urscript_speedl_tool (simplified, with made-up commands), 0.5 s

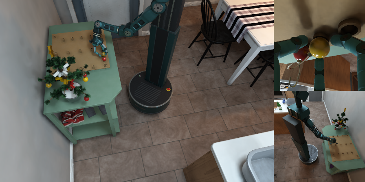R -272 1190 1136, 33 87 -36, 84 -9 54, 45, tips 0 -31 153, 27 15 153, -27 15 153. Base. Camera 2048, 2 85 53, 100 -2 0

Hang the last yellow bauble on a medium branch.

speedl(in_tool([0.000, 0.000, 0.000, 0.00, 0.00, 0.00]), a=5)
rq_move(220)
set_thumb([0.000, 0.017, 0.000])
set_index([-0.011, -0.007, 0.000])
set_middle([0.016, -0.010, 0.000])
set_base([0.000, 0.000, 0.000])
